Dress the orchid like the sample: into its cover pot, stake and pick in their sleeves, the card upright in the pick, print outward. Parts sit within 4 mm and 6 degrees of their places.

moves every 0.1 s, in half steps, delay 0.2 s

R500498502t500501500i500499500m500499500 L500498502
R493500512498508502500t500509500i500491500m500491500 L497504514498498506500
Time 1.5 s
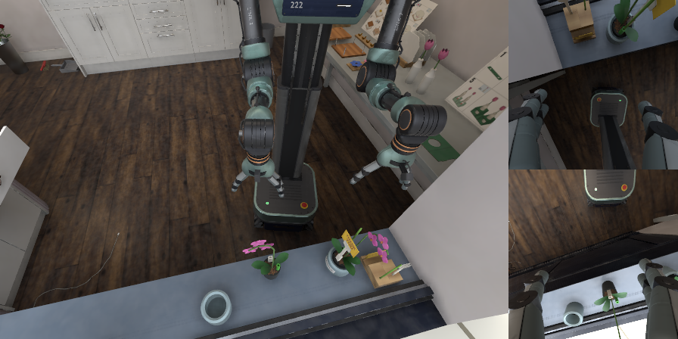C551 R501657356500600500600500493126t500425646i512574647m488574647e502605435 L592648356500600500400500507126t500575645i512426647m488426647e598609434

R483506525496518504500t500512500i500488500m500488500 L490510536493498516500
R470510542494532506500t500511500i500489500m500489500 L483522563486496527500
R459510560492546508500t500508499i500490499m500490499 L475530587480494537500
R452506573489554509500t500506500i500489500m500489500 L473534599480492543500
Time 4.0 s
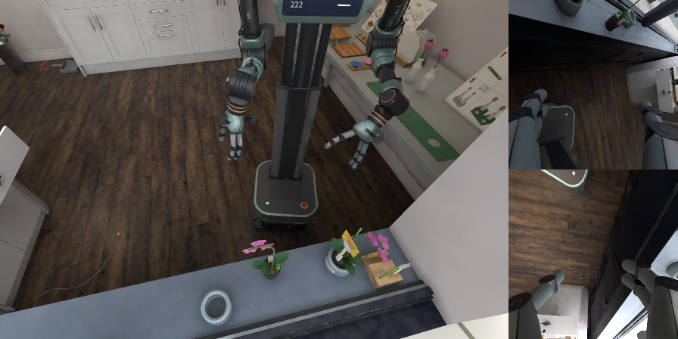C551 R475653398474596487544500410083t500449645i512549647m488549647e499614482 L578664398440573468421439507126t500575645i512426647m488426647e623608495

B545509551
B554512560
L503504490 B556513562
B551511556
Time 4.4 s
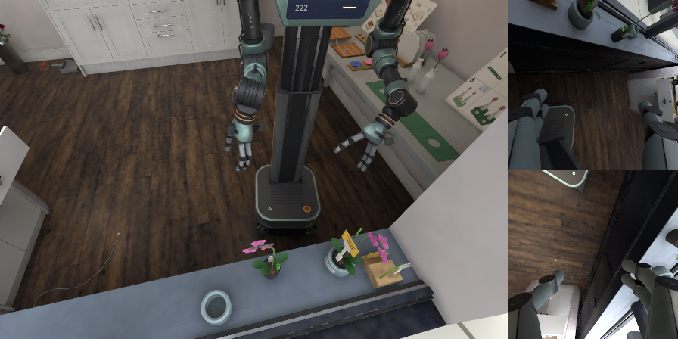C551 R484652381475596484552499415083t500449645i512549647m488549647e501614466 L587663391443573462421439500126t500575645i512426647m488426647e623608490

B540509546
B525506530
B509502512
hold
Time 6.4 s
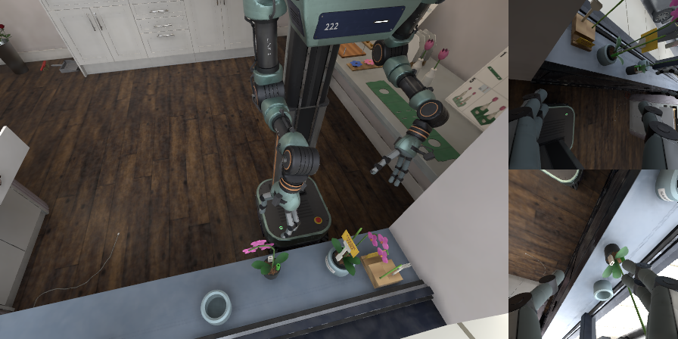C551 R513668331478596481567501426083t500449645i512549647m488549647e510615420 L609664374451573453423439484126t500575645i512426647m488426647e625608479

R513558449
R510540462
R505520482
hold
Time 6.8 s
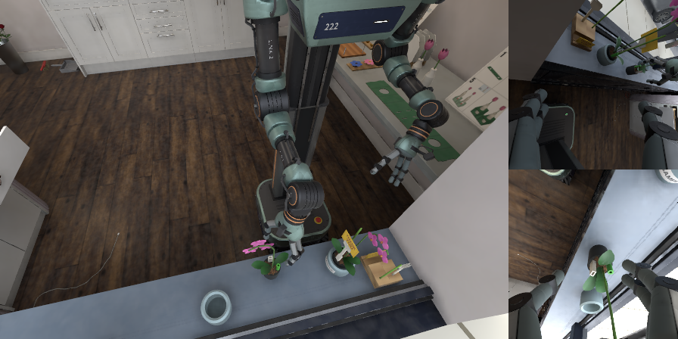C551 R516683318478596481567501426083t500449645i512549647m488549647e512613406 L609664374451573453423439484126t500575645i512426647m488426647e625608479

hold
R498498504
hold
hold
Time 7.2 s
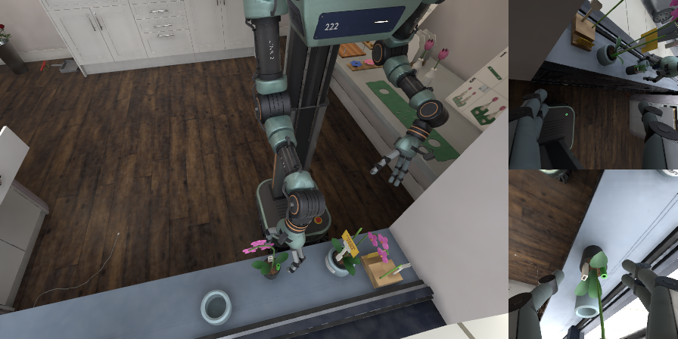C551 R517685315478596481567500426083t500449645i512549647m488549647e512613403 L609664374451573453423439484126t500575645i512426647m488426647e625607479

hold
hold
hold
R492514496
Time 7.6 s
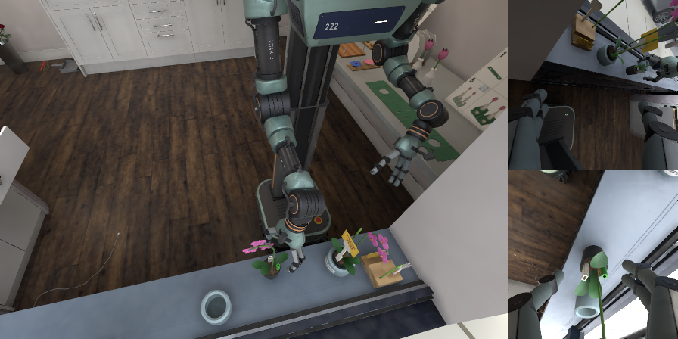C551 R517685315479596480567500426083t500449645i512549647m488549647e512613402 L609664374451573453423439484126t500575645i512426647m488426647e625608479

R487532487
R481542483
R479546481
R481538485
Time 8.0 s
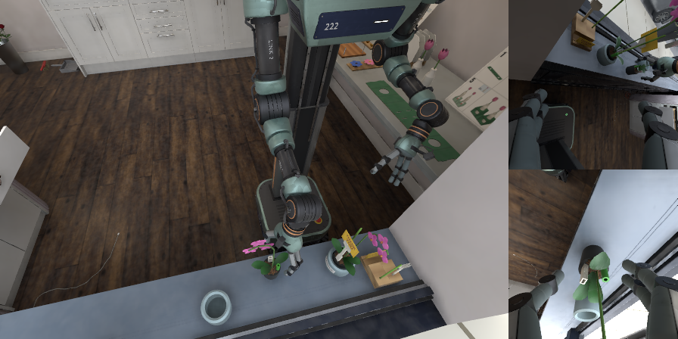C551 R515690314478596481567500426083t500449645i512549647m488549647e511612400 L609664374451573452423439484126t500575645i512426647m488426647e625608479

R487526489
R494512498
hold
hold
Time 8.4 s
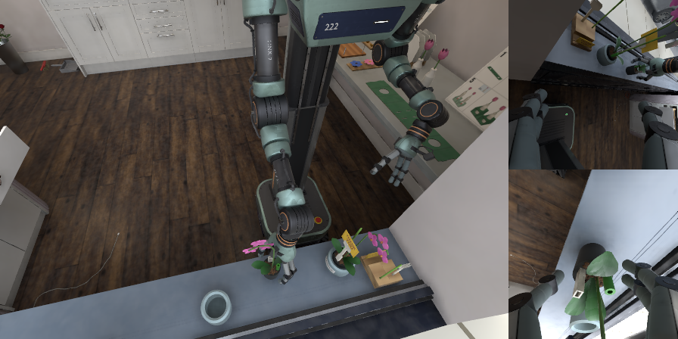C551 R512698310478596481567500426083t500449645i512549647m488549647e510610394 L609664374451573453423439484126t500575645i512426647m488426647e625608479

R500498502
hold
R500500500
R502500500t500504500i500496500m500496500
R502498500t500505500i500495500m500495500
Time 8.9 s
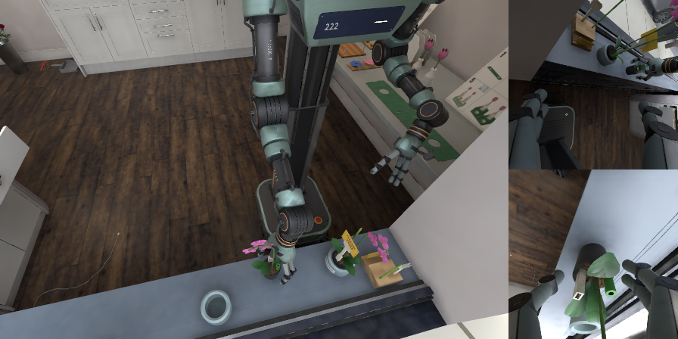C551 R512698310478596480567500426083t500449645i512549647m488549647e510610393 L609664374451573453423439484126t500575645i512426647m488426647e625608479

Ri500495500m500495500
Rt500503500i500495500m500495500
Ri500495500m500495500
Rt500502500i500495500m500495500
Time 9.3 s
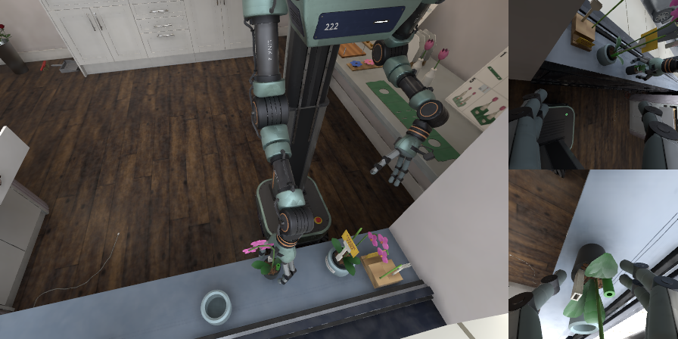C551 R512698310478596481567500426075t500453645i512545647m488545647e510610393 L609664374451573453423439484126t500575645i512426647m488426647e625608479

Rt500503500i500495500m500495500
Rt500505500i500495500m500495500
Rt500505500i500495500m500495500
Rt500505500i500495500m500495500
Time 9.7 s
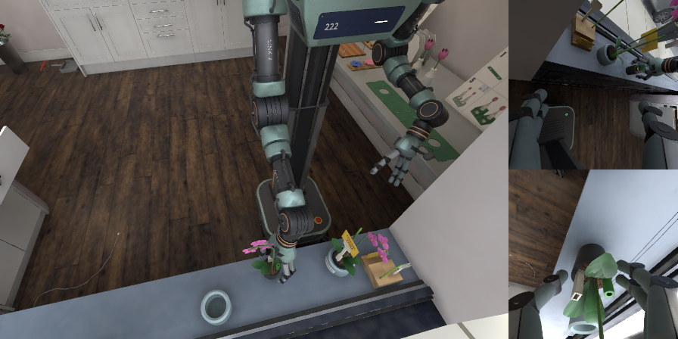C551 R512698310479596481567500426067t500455645i512540647m488540647e510610393 L609664374451573453423439484126t500575645i512426647m488426647e625608479

Rt500505500i500495500m500495500
Rt500505500i500495500m500495500
Rt500505500i500495500m500495500
Rt500499500i500499500m500499500
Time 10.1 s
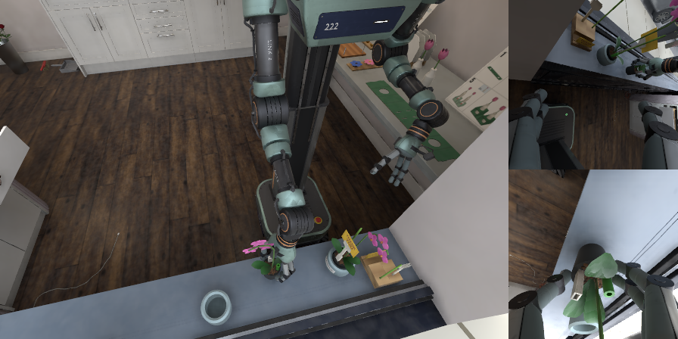C551 R512698310479596481567500426056t500461645i512534647m488534647e510610393 L609664374451573453423439484126t500575645i512426647m488426647e625608479

Rt500504499i500497499m500497499
Rt500509499i500494499m500494499
R498496502t500513498i500492499m500492499
R498488502i500492499m500492499
R500480502t500512498i500491498m500490498
R500468502i500490498
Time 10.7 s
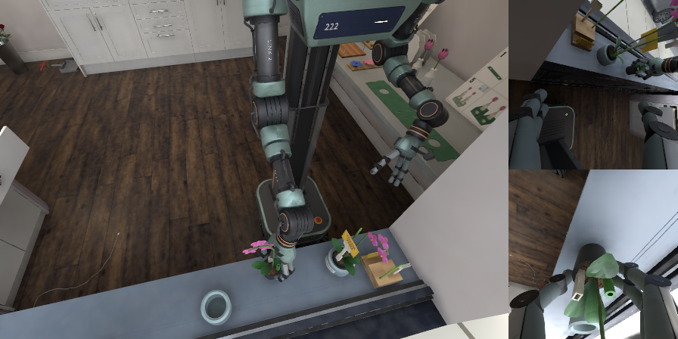C551 R512698310479596481567500426050t500464645i512532647m488532647e510610393 L609664374451573453423439484126t500575645i512426647m488426647e625608479

R500456502
R500444500
R500438502
R500446502
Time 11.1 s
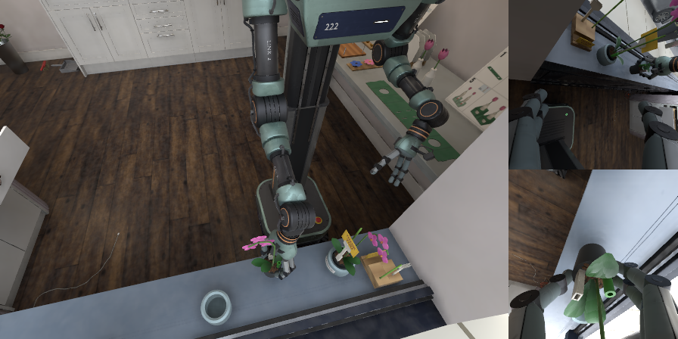C551 R512690310479596480567500426050t500464645i512532647m488532647e509611396 L609664374451573453423439484126t500575645i512426647m488426647e625608479

R500460502
R498480502
hold
hold
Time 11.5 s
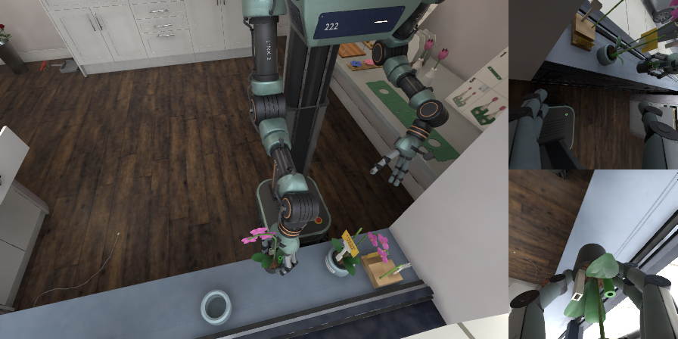C551 R512681310479596480567500426050t500464645i512532647m488532647e509612398 L609664374451573453423439484126t500575645i512426647m488426647e625608479

hold
hold
hold
R502496500
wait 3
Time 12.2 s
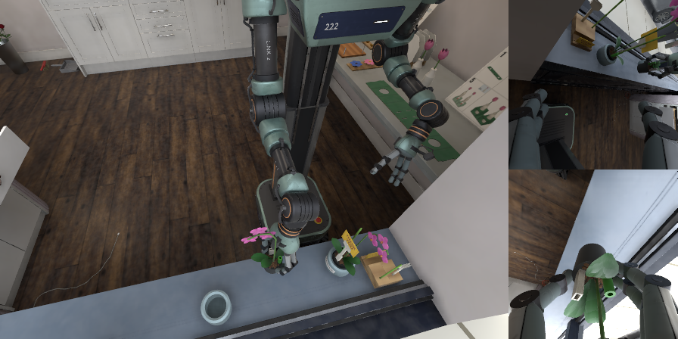C551 R512680310479596480567500426050t500464645i512532647m488532647e508612398 L609664374451573453423439484126t500575645i512426647m488426647e625608479

R490482495
R479464489
R463442478
R453428473
R448418469
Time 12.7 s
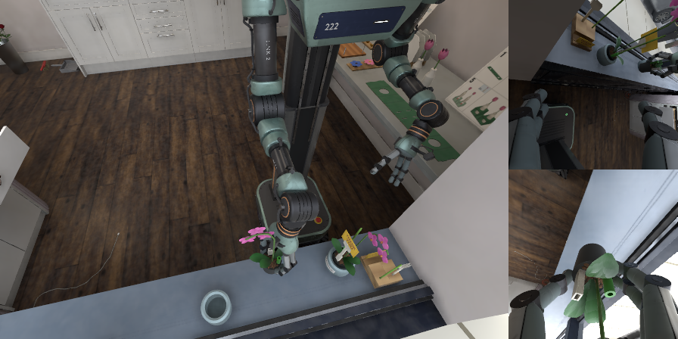C551 R510677308479596480567500426050t500464645i512532647m488532647e507612397 L609664374451573453423439484126t500575645i512426647m488426647e625608479

R450420469
R450420469
R454424471500498500500
R461436476
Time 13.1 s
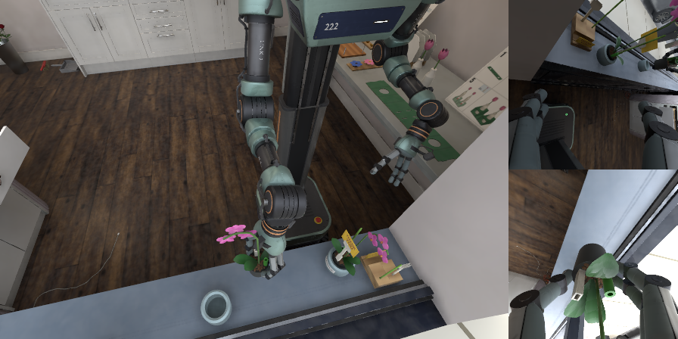C551 R500661302479596480567500426050t500464645i512532647m488532647e498610392 L609664374451573453423439484126t500575645i512426647m488426647e625608479

R473454484
R484472493
hold
R500498502
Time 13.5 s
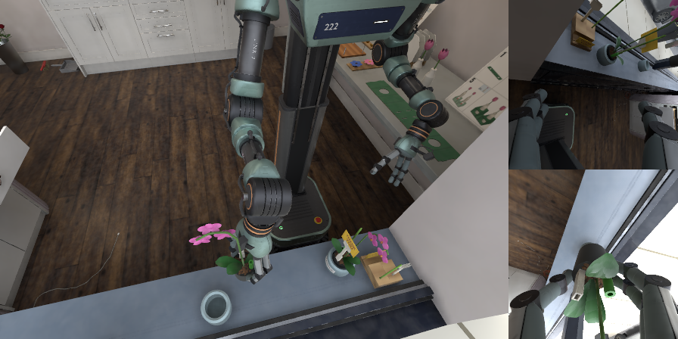C551 R491648297479596480568500427050t500464645i512532647m488532647e491606385 L609664374451573453423439484126t500575645i512426647m488426647e625607479

hold
hold
R500504502e502508500 L500506502e500508498
R500516502e502520500 L500518502e500520498
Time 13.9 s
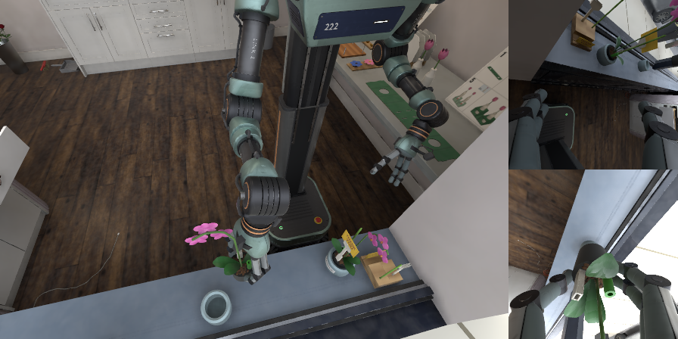C551 R491647296479596480568500427050t500464645i512532647m488532647e490605385 L609664374451573453423439484126t500575645i512426647m488426647e625607479

R500530502e502532500 L500530500e500534498
R500540502e502542502 L500542500e500542498
R500550502e502546502 L500550502e498544498
R500548502e502544502 L500548502e500544498
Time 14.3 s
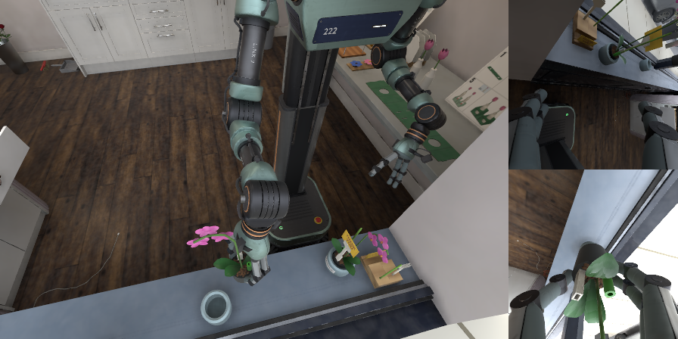C551 R491651296479596480568500427050t500464645i512532647m488532647e490609385 L609668374451573453423439484126t500575645i512426647m488426647e625611479

R500546504e502544502 L500548502e500544498
R500540502e502542500 L500542502e500542498
R500540502e502542500 L500540504e500542500
R500538502e502544500 L500540502e500542500
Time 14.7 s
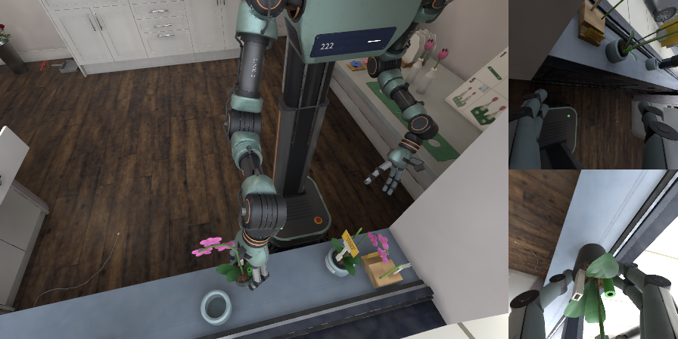C551 R491662296479596480568500427050t500464645i512532647m488532647e490619385 L609679374451573453423438484126t500575645i512426647m488426647e625621479

R500538502e502542500 L502540502e502542500
R500536502e502540500 L502536502e502540500
R500538502e502542500 L500538502e500542500
R502538502e502542500 L500540502e500542498
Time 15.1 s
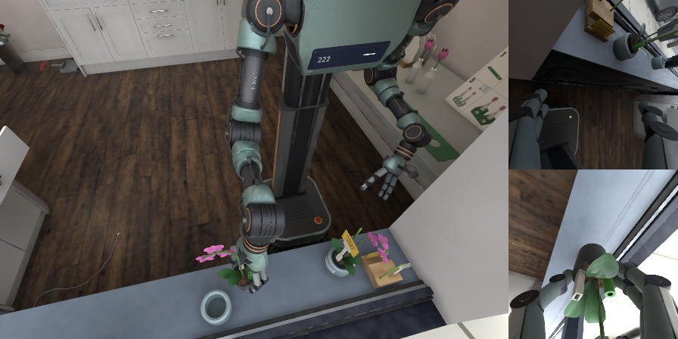C551 R491671296479596480568500427050t500464645i512532647m488532647e490628385 L609688374451573452423439484126t500575645i512426647m488426647e625630479

R500538502e502542500 L500540502e500544498
R500534502e500542500 L500536502e500542500
R500526502e500540498 L500528502e502540502
R500516502e500530498 L500518502e502530500
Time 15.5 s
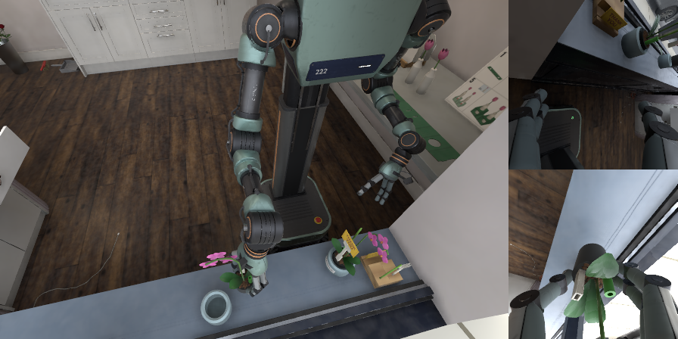C551 R491680296479596480568500427050t500464645i512532647m488532647e490637385 L609696374451573453423439484126t500575645i512426647m488426647e625639479

hold
hold
hold
hold
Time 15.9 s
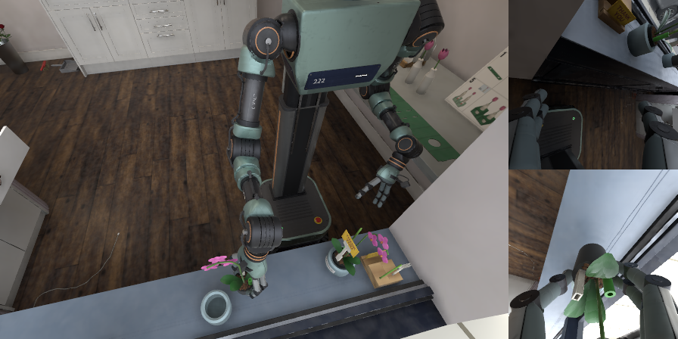C551 R491684296479596480568500427050t500464645i512532647m488532647e490643385 L609701374451573453423439484126t500575645i512426647m488426647e625645479

hold
R483488513
R463476522
R433472516498500500500
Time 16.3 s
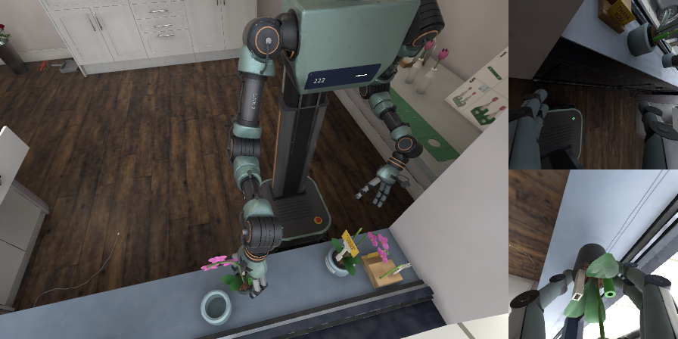C551 R491684296479596480568500427050t500464645i512532647m488532647e490643385 L609701374451573453423439484126t500575645i512426647m488426647e625645479

R414474497
R420488460
R446502427
R472508422
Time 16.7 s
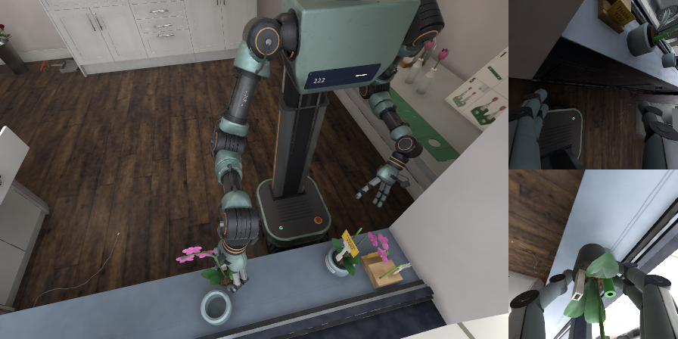C551 R476679298479595479568499427050t500464645i512531647m488532647e477640387 L609701374451573452423439485126t500575645i512426647m488426647e625645479

R491506439
R498502470498500502500
hold
hold
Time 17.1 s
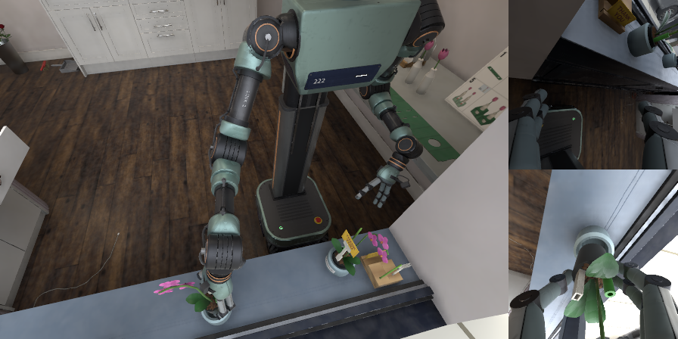C551 R470681283479596480568500427050t500464645i512531647m488532647e479633375 L609701373451573453423439484126t500575645i512426647m488426647e625645479

hold
hold
hold
R504498500
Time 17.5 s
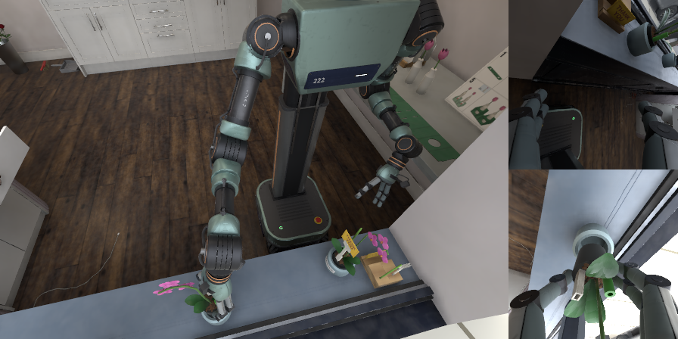C551 R469681283478595479568499427050t500464645i512531647m488532647e479633374 L609701374451573452423439484126t500575645i512426647m488426647e625645479

hold
hold
R502496502
hold
hold
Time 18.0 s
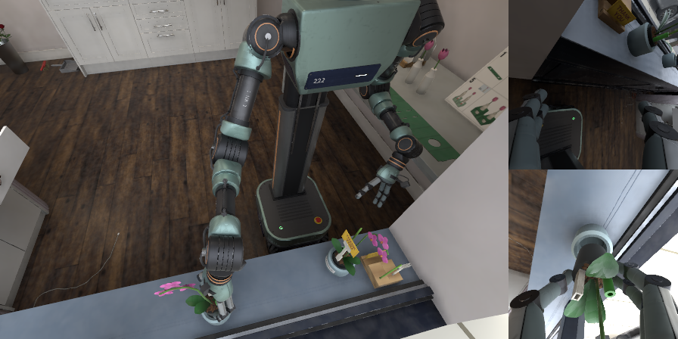C551 R470681283478595479568499427050t500464645i512531647m488532647e480633374 L609701374451573453423439484126t500575645i512426647m488426647e625645479

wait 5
R500506504t500511498i500492499m500492499
R500518506t500509499i500493499m500493499
R500532506t500508499i500494499m500494499
R500538504t500507499i500494499m500494499
R500538502t500507499i500495499m500495499
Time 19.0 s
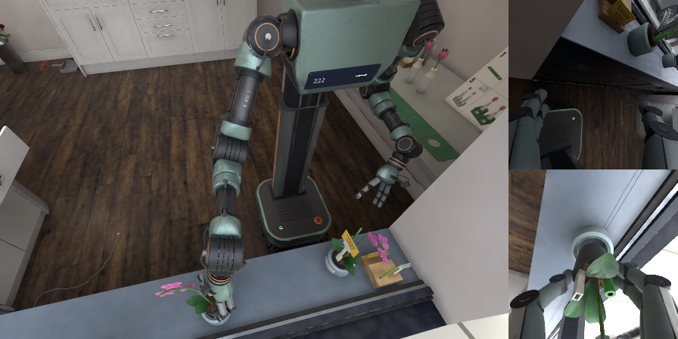C551 R470683283478595479568499427050t500464645i512532647m488532647e480633374 L609701374451573453423439484126t500575645i512426647m488426647e625645479

R500530502t500506499
R502520502
R502514502
R500506502i500496499m500496499
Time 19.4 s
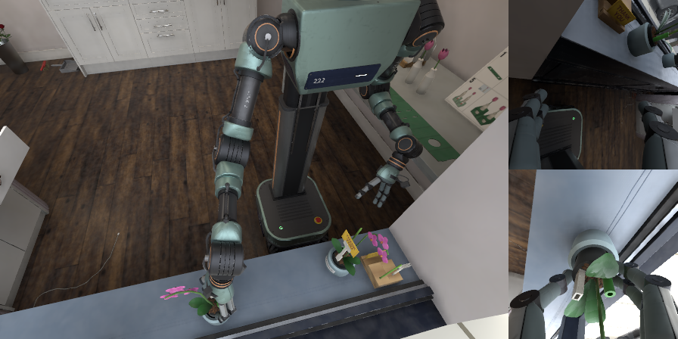C551 R470691283478595479568499427051t500464646i512532647m488532647e482634375 L609701374451573453423439484126t500575645i512426647m488426647e625645479

Rt500504499i500497499m500497499
R500498502t500501500i500499500m500499500
Rt500499500i500501500m500501500
Rt500498500i500502500m500502500
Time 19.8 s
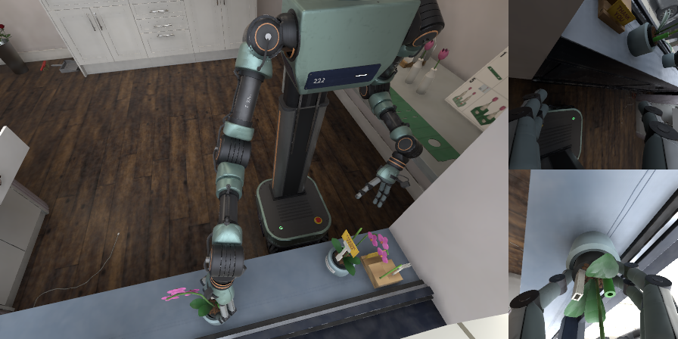C551 R470694283478595479568499427051t500464645i512532646m488532647e482634375 L609701374451573453423439484126t500575645i512426647m488426647e625645479

Rt500497500i500504500m500503500
Rt500496500i500505500m500504500
Rt500493500i500510500m500510500
Rt500495500i500509500
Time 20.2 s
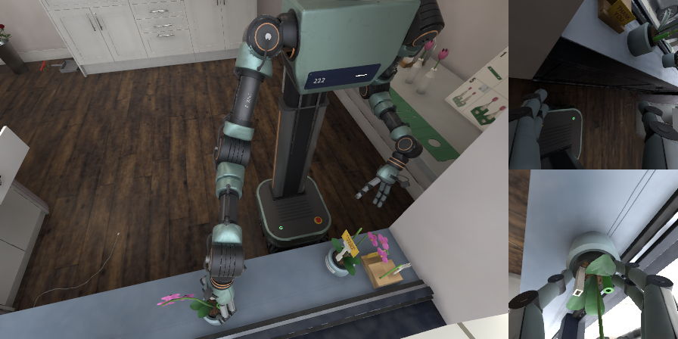C551 R470694283478595479568499427055t500461646i512534646m488534647e482634375 L609701374451573453423439484126t500575645i512426647m488426647e625645479

hold
hold
Ri500501500
hold
